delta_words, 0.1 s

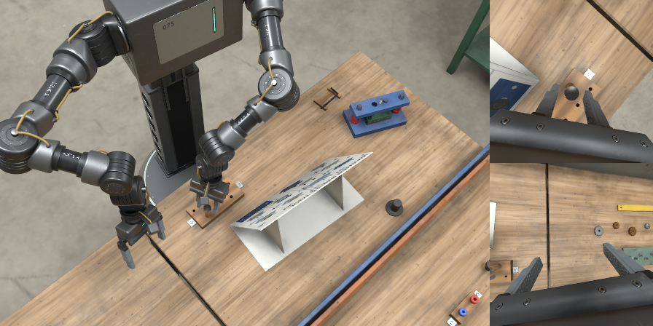R -251 1408 508, 12 91 -40, -58 -26 -77, 110. L -103 1595 718, -10 97 -23, -92 0 40, 44. Base. Camera 1679, 1 88 48, 100 -1 0

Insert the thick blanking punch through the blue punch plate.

R right 0 L up 1 tipaway 0 close 40 B500500500
